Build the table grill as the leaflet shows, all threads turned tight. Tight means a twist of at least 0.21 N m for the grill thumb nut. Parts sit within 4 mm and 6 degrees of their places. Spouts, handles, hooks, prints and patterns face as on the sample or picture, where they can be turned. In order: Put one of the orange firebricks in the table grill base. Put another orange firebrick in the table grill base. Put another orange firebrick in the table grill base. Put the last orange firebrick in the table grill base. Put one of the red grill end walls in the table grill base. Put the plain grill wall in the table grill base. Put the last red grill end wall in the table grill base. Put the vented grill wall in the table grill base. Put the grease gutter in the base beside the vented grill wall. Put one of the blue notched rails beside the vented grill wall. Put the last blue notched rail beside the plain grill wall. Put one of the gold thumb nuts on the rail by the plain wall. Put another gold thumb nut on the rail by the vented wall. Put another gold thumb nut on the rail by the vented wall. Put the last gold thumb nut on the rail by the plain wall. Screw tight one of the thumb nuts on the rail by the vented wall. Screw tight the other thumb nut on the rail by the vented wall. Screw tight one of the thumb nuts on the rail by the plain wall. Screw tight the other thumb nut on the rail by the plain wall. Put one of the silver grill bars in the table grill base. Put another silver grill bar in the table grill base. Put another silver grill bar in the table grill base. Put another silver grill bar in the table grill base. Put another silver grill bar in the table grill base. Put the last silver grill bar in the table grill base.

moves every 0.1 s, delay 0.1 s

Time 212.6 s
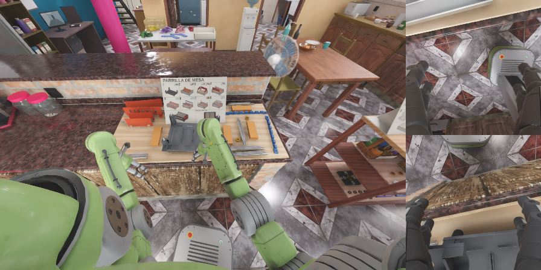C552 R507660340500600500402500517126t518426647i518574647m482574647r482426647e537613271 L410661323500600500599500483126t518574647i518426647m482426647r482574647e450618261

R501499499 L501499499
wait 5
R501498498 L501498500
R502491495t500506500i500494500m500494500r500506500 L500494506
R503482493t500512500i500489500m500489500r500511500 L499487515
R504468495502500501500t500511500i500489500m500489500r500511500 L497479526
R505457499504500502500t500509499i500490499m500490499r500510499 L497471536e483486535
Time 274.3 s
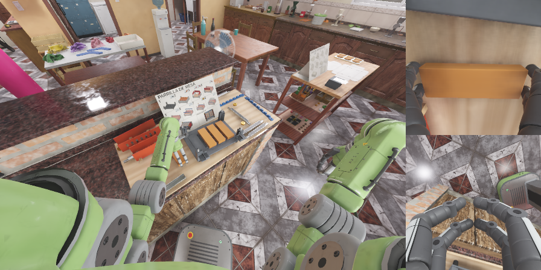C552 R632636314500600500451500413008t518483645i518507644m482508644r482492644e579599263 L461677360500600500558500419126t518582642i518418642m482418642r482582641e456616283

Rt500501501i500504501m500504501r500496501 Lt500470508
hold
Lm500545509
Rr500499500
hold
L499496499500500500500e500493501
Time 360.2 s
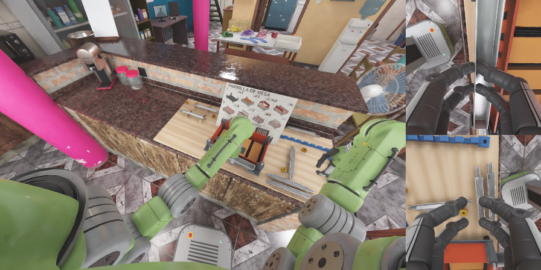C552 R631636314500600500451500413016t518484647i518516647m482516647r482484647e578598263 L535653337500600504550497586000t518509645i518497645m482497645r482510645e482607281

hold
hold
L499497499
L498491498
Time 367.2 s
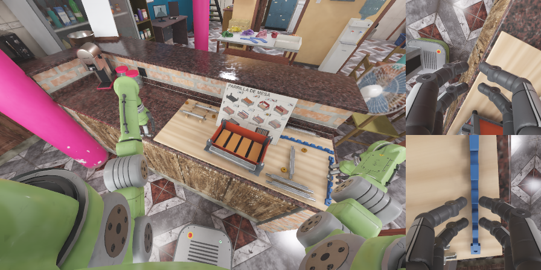C552 R672670318500600501584500445016t518484647i518516647m482516647r482484647e608597275 L428632364501600501502499600013t519515646i518485646m482485647r482515646e445594293

L449505478500493501500
L456508481500494501500
L464510484500496501500
L477508490e492510499
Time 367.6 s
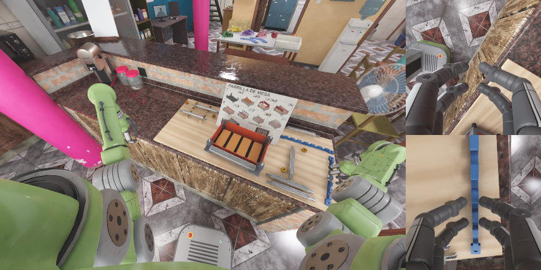C552 R672670318500600501583500445016t518484647i518516647m482516647r482484647e608597275 L409635356501600501493499600013t519515646i518485646m482485647r482515646e439596289

Re500501501 L489505494e496508501
L496502497
L499500499
hold
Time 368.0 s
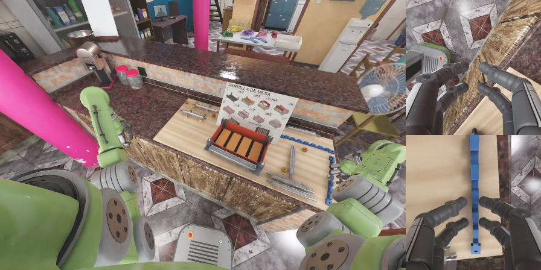C552 R672669318500600501584500445016t518484647i518516647m482516647r482484647e608597275 L404636354500600501493499600013t519515646i518485646m482485647r482515646e437598288

hold
R499505497
R500511496
R500514496
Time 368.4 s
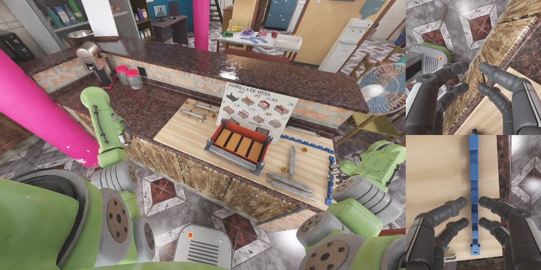C552 R672671318500600500584500445016t518484647i518516647m482516647r482484647e608597275 L404636354500600501493499600013t519515646i518485646m482485647r482515646e437598288

R500513498
R499508499
hold
hold
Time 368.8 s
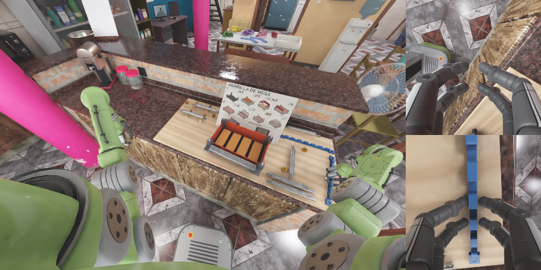C552 R672675317500600500583500445016t518484647i518516647m482516647r482484647e609599274 L404636354500600501493499600013t519515646i518485646m482485647r482515646e436598288

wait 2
Rt500503500i500497500m500497500r500503500
Rt500506500i500495500m500495500r500505500
Ri500495500r500505500
Rt500506500i500494500m500495500r500505500
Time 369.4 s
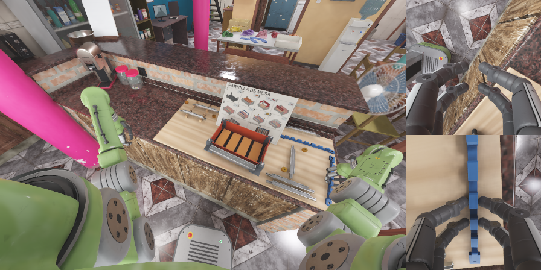C552 R672675317500600501584500445011t518487647i518514647m482514647r482486647e609599274 L404636354500600501493499600013t519515646i518485646m482485647r482515646e437598288

Rt500506497i500491496m500492496r500508496
Rt500516491i500477487m500477488r500523488
Rt500525485i500464477m500465478r500534478
Rt500527484i500462475m500463476r500536476
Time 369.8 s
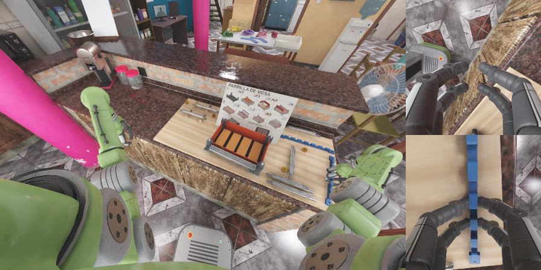C552 R672675317500600501584500445006t518489646i518512646m482511646r482489646e609599274 L404636354500600501493499600013t519515646i518485646m482485647r482515646e437598288

Ri500463476
hold
Rm500464477
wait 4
R499497499
hold
hold
hold
R499488499
R498477499
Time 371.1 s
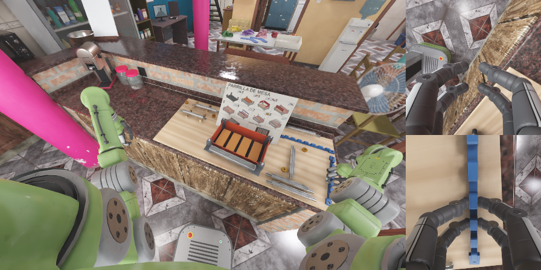C552 R672675317500600500584500445005t518490646i518511646m482511646r482489646e608599274 L404636354500600501493499600013t519515646i518485646m482485647r482515646e436598288

R493465501500502500500e494493500
R484458503499504500500e488494500
R474453508500508500500
R464455512500511500500
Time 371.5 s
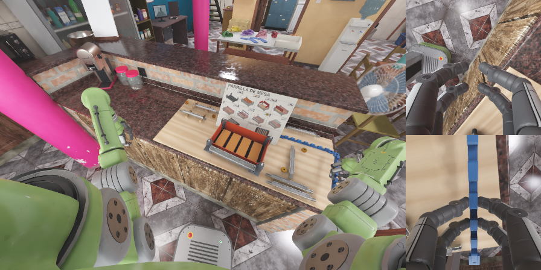C552 R668662318500600500581500442005t518490646i518511646m482511646r482490646e605598274 L404637354500600500493500600013t519515646i518485646m482485647r482515646e436599288

R456462514500514500500
R451468516500516500500
R448474517500517501500
R447478518500517501500
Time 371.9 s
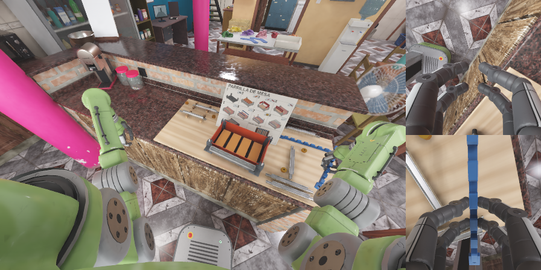C552 R651648325501600501568500426005t518490646i518511646m482511646r482489646e595598273 L404637354500600500493500600013t519515646i518485646m482485647r482515646e437599288

R446482518500517501500
R446484518499518501500
R445486517499519501500
R444487517500518500500
